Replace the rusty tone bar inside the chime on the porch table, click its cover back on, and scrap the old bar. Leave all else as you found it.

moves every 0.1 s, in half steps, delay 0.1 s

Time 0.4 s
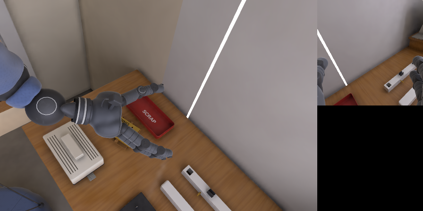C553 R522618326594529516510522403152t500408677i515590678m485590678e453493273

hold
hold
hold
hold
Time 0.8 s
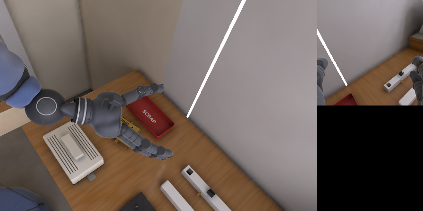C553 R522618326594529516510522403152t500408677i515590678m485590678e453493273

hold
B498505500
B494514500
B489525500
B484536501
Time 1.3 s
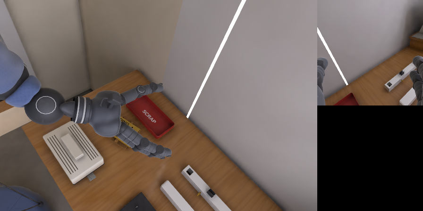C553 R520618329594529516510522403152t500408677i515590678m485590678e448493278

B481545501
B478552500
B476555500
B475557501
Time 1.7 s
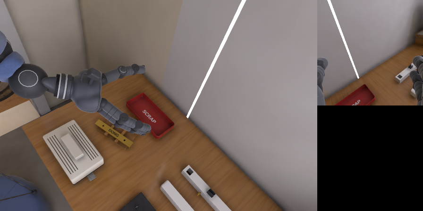C553 R504618347594529516510522403152t500408677i515590678m485590678e433493296

B476556501
B477552501
B480547501
B484538500
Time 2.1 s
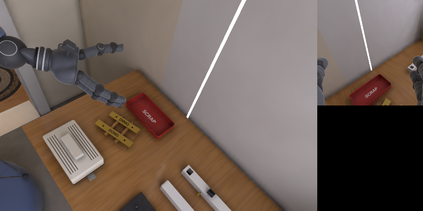C553 R487618367594529516510522403152t500408677i515590678m485590678e417493315

B488529500
B492517500
hold
hold
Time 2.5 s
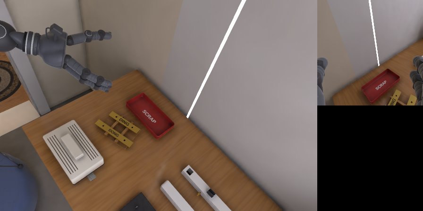C553 R479618376594529516510522403152t500408677i515590678m485590678e411493322

hold
hold
hold
R486510492499506506500t500505500i500495500m500495500e481494509
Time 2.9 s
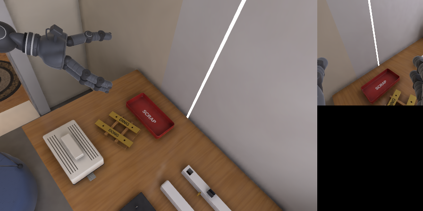C553 R480618375594529517510522403152t500408677i515590678m485590678e411493322

R478528478501514516500e462486515
R463544466502524524500e481492506
R455556455501532530500t500504500i500496500m500496500e513504492
R454564447500536533500t500504500e530512486
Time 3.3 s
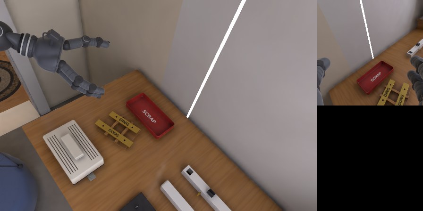C553 R474626369591541504494523403149t500413677i515585678m485585678e406492324

R452568446500538535500t500503501i500497501m500497501e540516487
R450570446500540535500t500514504i500489503m500489503e547520488
R449570444498542533500t500502501i500498501m500498501e553528490
R449572444498544533500t500511502i500492501m500492501e559536491
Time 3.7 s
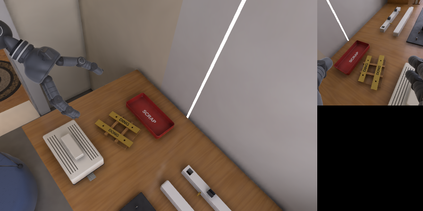C553 R463642356576562480462519410133t500422679i515578680m485578680e415496322

R452570446497544531500t500493497i500505498m500505498
R457564451495540527500t500502500i500499500m500499500
R462556456494536523500t500492497i500506498m500506498
R472540468497526517500
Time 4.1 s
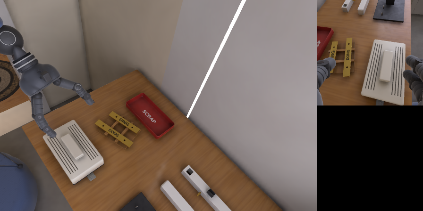C553 R453657344552575459433506426134t500422678i515578680m485578680e427504321

R483522483498516511500
R490508492
hold
hold
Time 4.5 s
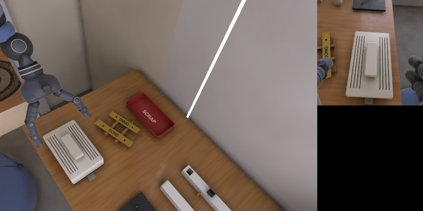C553 R449662340543577453426500433142t500417676i515581678m485581678e431507320

hold
hold
hold
R496498503
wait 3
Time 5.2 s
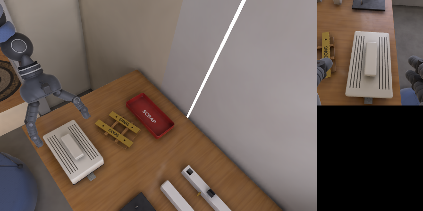C553 R449662340542577453426500433142t500417676i515581678m485581678e431507320

R504508491t500504501i500499500m500499500e508506501
R515524479t500514503i500491502m500491502e518516499
R523540471t500504501i500498501m500498501
R525550467t500513502i500490502m500490502
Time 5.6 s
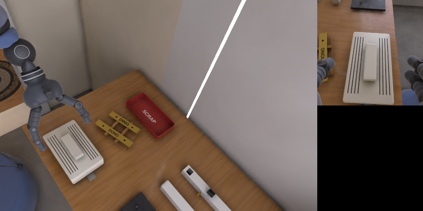C553 R453668336542577453426500433128t500426678i515577679m485577679e435510320

R518558474t500495499i500501499m500501499
R508560488t500503500i500496500m500496500
R500550498t500493498i500504498m500504498e523544526
R496540501t500500499i500500499m500500499e514534524
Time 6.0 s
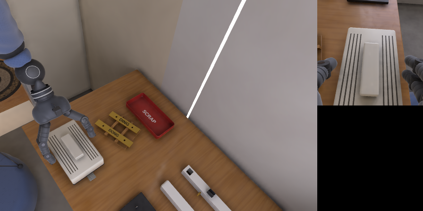C553 R456681332542577453426500433126t500426678i515574679m485574679e442521324

R496524503t500508499i500492499m500492499
R498514500t500512499i500490499m500490499
R500506500t500510499i500489499m500489499
R498502500t500496500i500501500m500501500
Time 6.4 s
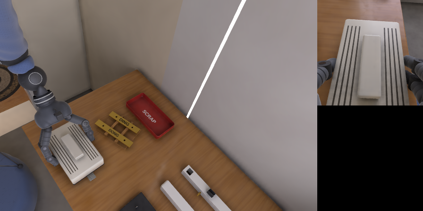C553 R455685332543577453426500433116t500430677i515569678m485569678e444524326

R498502502t500511502i500489502m500489502
Rt500529501i500478502m500477502
Rt500542497i500467500m500467500
hold
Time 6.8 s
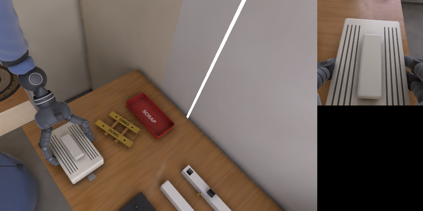C553 R455685332542577453426500433114t500431677i515568678m485568678e444525326

R498496500t500542496i500465499m500465499
R498488500
R498478500
R498466500
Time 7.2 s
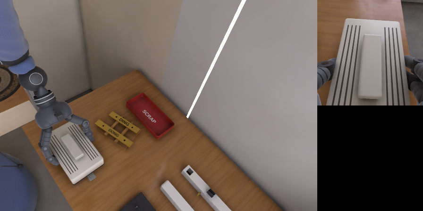C553 R456683332542577453426500433113t500432677i515568678m485568678e443523325

R496462501
R498450500500498500500
R504438499500496500500e476452466
R526446495500486500500e481456461
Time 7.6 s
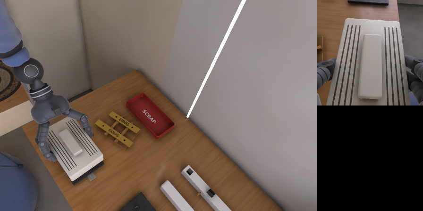C553 R456673332543577454427500432113t500432677i515568678m485568678e439514319

R549464489500472500500
R570488483500458500500
R586502478500450498500
R591508477500446498500e540506407
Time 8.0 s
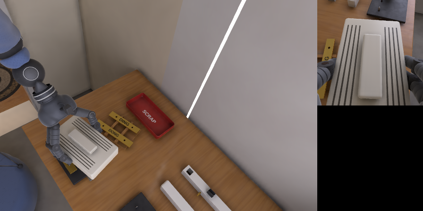C553 R471669329554578468450500414113t500432677i515568678m485568678e442510305

R591508477500444498500e546510384
R582504479502450498500e538508383
R570504481502458498500e527506391
R564504484500462498500e533518376
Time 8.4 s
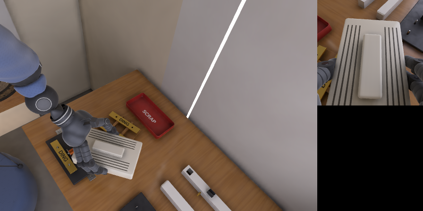C553 R490672325562577490485500401113t500432677i515568678m485568678e449511281

R560504485500464500500e540540352
R556504486502466500500e538552341
R556504486502468500500e532560338
R556504486502468500500e522566340
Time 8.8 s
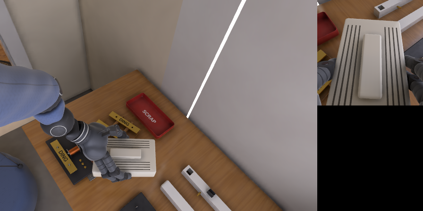C553 R503673322562578506511499401113t500432677i515568678m485568678e456520249

R556504486502466500500e514570341
R554506486502466498500e508576350
R550524487502470498500e514602363
R539546489502478500500e523626382
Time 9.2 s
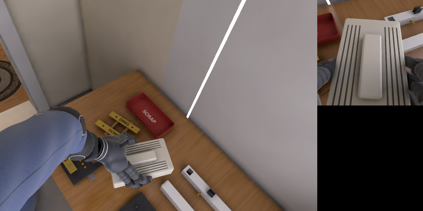C553 R515676319559578521535499406113t500432677i515568678m485568678e458536219

R521550494502488500500e523616415
R506544499t500533498i500471500m500471500e521596447
R498528502t500513501i500489501m500489501e514568467
R498512500t500499500i500501500m500501500e506544475
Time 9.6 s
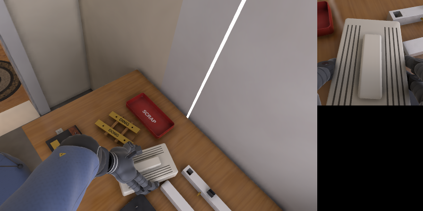C553 R519686319558578525540500408114t500432677i515568678m485568678e463555207

R496504501t500498500i500502500m500502500e502534475
R496502501t500497500i500503500m500503500e502532479
Rt500497500i500504500m500504500
Rt500490500i500509500m500509500
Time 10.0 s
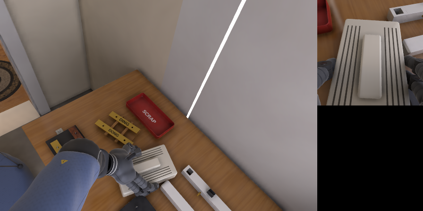C553 R518687318558577525540500408121t500428677i515571678m485572678e463560204

R498498502t500492500i500506500m500506500
hold
Rt500499500
R498496500
R498478500e494514479
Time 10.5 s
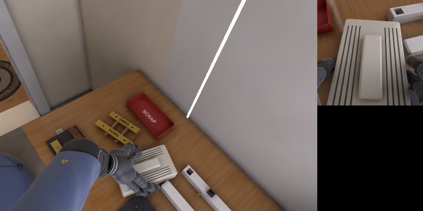C553 R519687319558577525540500408135t500420677i515577678m485577678e463560205

R496458501e490524465
R494436501500498502500e487528462
R487422506499498504500t500497500i500504500m500504500e484502470
R458436516492492514500t500489500i500512500m500512500
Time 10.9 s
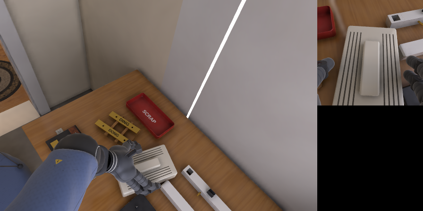C553 R518677319557578526540501409135t500420677i515577678m485577678e460562198

R424464530488486523500t500491501i500512500m500512500
R406486539483484529500t500491500i500508500m500508500
R397498539480484534500e516456566
R393504540478482534500e518456576
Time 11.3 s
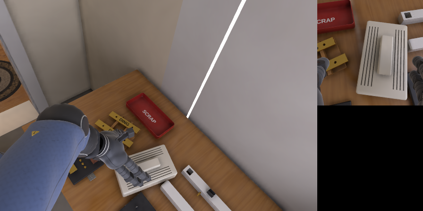C553 R501671325540589523550500413152t500409677i515590678m485590678e462552208

R391506540478480534500e521464582
R392506542478482534500e522470589
R394506542477482533500e522476598
R407516537479484528500
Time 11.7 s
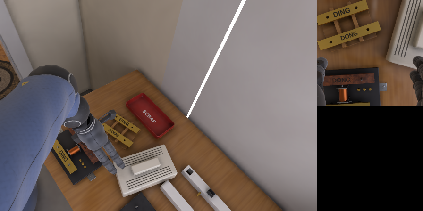C553 R477672333514598511561500421152t500408677i515590678m485590678e466544227

R426526528482486524500
R456532516488492514500
R483532507
R492520503
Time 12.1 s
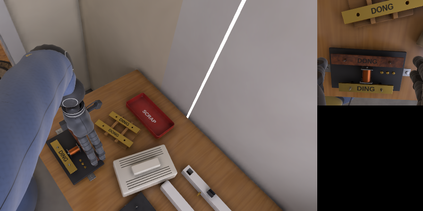C553 R464679337501600500567500426152t500408677i515590678m485590678e470547240

R496506501500500502500
hold
hold
hold
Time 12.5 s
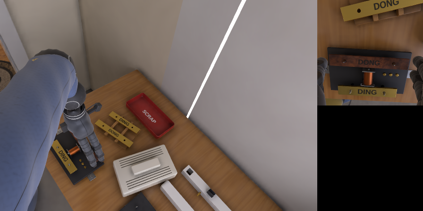C553 R464681338500600500567500426152t500408677i515590678m485590678e471547240

Rt500497498i500504498m500504498
Rt500488492i500513493m500513493
Rt500478485i500522487m500522487
Rt500476482i500524484m500524484
Rt500483486i500518487m500518487
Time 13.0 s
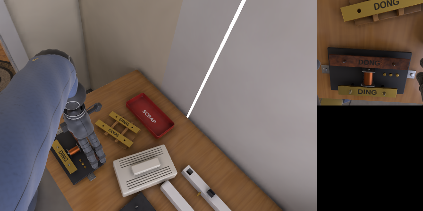C553 R464681338500600500567501426152t500389664i515609668m485609668e471547240

Rt500492492
hold
hold
R496514503t500504504i500496502m500496502
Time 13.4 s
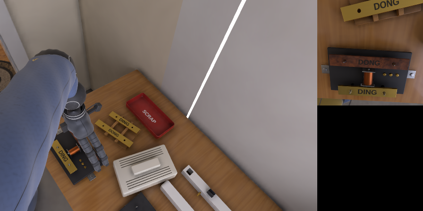C553 R464681338500600500567501426152t500381656i515618660m485619660e471547240

R494530503t500512511i500487509m500487509
R494534503t500512511i500487509m500487509e510520512
R496526503t500513511i500489508m500489508
R498514500t500508505i500492505m500492505
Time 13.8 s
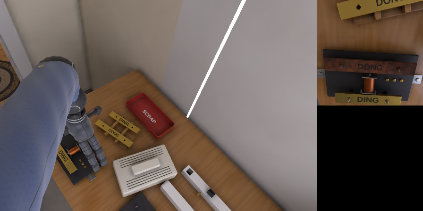C553 R463687338500600500567500426152t500391666i515607668m485607668e472550242

R498502500500498498500
Rt500502501m500496502
Rt500504503i500496503m500496503
R498498500t500510507i500489507m500489507
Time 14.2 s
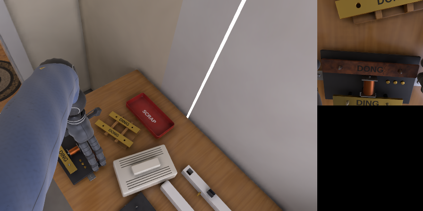C553 R463688338500600500568500427152t500397670i515601671m485601671e473551243

Rt500512506i500489506m500489506
Rt500505502i500498501m500498501
Rt500504501i500498500m500498500
Rt500508503i500494502m500494502
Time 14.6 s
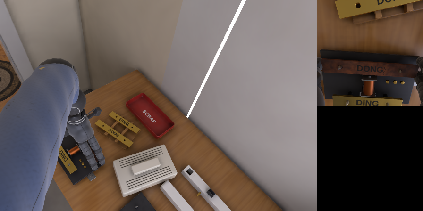C553 R463688338500600500568500427152t500404674i515597675m485597675e473551243

Rt500512505i500489504m500489504
Ri500490504
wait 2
R498486502t500512505
R498476500
R498470500
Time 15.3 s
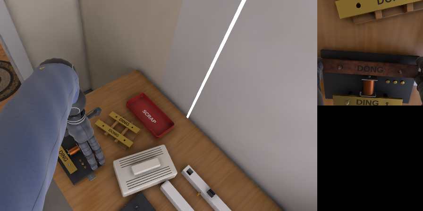C553 R463687338500600500568500427152t500405675i515595675m485595675e473551243

R498464502
R503450508
R515442516500498500500
R546462539498490500500e497482527
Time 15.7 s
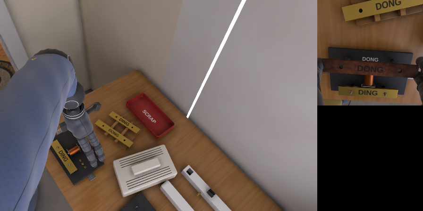C553 R464678339500600500568500427152t500405675i515595675m485595675e470545241

R576492561498482500500e510500557
R591508575500478500500e515510572
R591510575500478500500e513510573
R583508568500480498500
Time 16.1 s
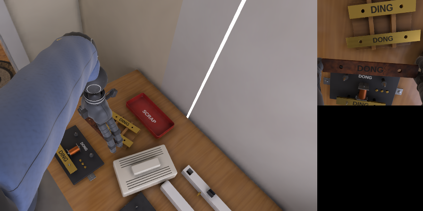C553 R478676350499600500576500435152t500405675i515595675m485595675e471545252

R572508560502482498500
R553504545502488498500
R536502528501492496500
R515500514
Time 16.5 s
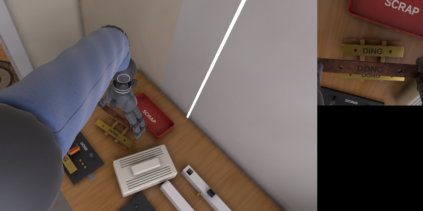C553 R496678364499600499584501446152t500405675i515595675m485595675e473547267

hold
hold
R499514504502500500500
R499532508
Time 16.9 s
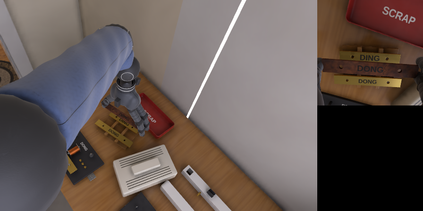C553 R497679365500600500585500447152t500405675i515595675m485595675e474548268

R499538506502500500500
R499532504t500508504i500494503m500493504
R498522500t500503501i500498501m500498501
R498510500t500499500i500501500m500501500
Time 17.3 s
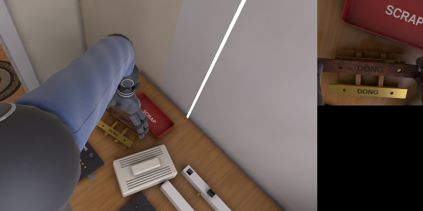C553 R497687366500600501585501447152t500404675i515595675m485596675e476554269

R496504503t500498498i500502498m500502498
Rt500497498i500503497m500503497
R498500500t500496497i500504496m500504496
Rt500495497i500504498m500504498
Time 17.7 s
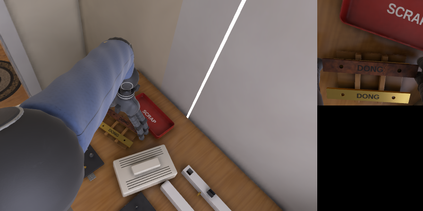C553 R497689366500600501585501447152t500402673i515597673m485598673e476554269

Rm500502499
hold
R498494500m500500501
R498482500i500501500m500501500
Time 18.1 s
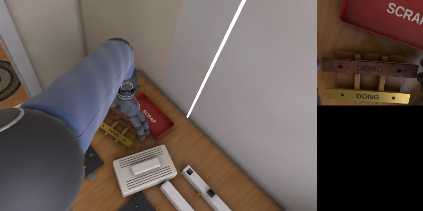C553 R497689366500600501585501447152t500398670i515601672m485600672e476554268

R495468497
R482462479e490474477
R471464463
R467474453498500500500
